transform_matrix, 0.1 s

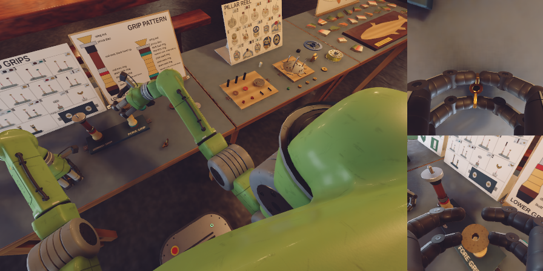R 639 8 968, 55 67 -50, 77 -64 0, 18, tips 18 -18 128, 18 15 127, -18 23 130, -18 -24 130. L 531 281 806, 0 1 -100, -97 -26 0, 1, tips 18 11 131, 18 -6 131, -18 -8 132, -18 9 132. Base. Camera 93 -35 1447, 46 -27 -85, -51 -86 0
right matrix: 0.318 0.771 0.552 0.639 0.384 -0.637 0.668 0.008 0.867 -0.001 -0.499 0.968; gripper: 0.018; thumb: 0.018 -0.018 0.128; index: 0.018 0.015 0.127; middle: -0.018 0.023 0.130; ring: -0.018 -0.024 0.130
left matrix: 0.261 -0.965 0.001 0.531 -0.965 -0.261 0.005 0.281 -0.005 -0.002 -1.000 0.806; gripper: 0.001; thumb: 0.018 0.011 0.131; index: 0.018 -0.006 0.131; middle: -0.018 -0.008 0.132; ring: -0.018 0.009 0.132
base: 0.000 0.000 0.000

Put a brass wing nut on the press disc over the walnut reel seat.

right matrix: 0.316 0.769 0.556 0.654 0.382 -0.640 0.667 0.015 0.868 0.002 -0.496 0.969; middle: -0.018 0.015 0.128; ring: -0.018 -0.015 0.128
left matrix: 0.278 -0.961 -0.001 0.532 -0.961 -0.278 0.005 0.280 -0.005 -0.001 -1.000 0.812; gripper: 0.000; thumb: 0.018 0.009 0.129; index: 0.018 -0.002 0.128; middle: -0.018 -0.003 0.128; ring: -0.018 0.003 0.128
